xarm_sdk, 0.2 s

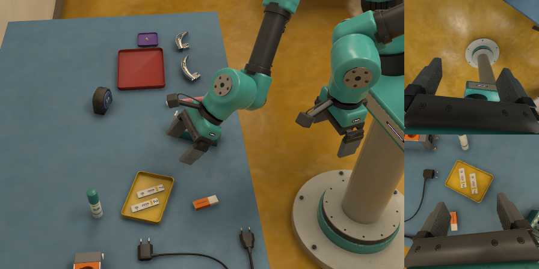R 801 90 151, 68 2 -74, 3 -100 0, 81. L 516 268 269, 0 0 -100, 0 -100 0, 94. Camera 1028 817 1030, -24 -63 -74, -94 35 1
right.set_servo_cartesian([801.4, 90.5, 151.0, -179.8, -42.6, 1.5])
right.set_gripper_position(730)
left.set_servo_cartesian([516.2, 268.2, 268.9, 180.0, 0.0, 0.0])
left.set_gripper_position(850)

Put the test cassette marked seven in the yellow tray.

right.set_servo_cartesian([797.1, 91.0, 155.5, -179.5, -41.9, 1.4])
right.set_gripper_position(850)
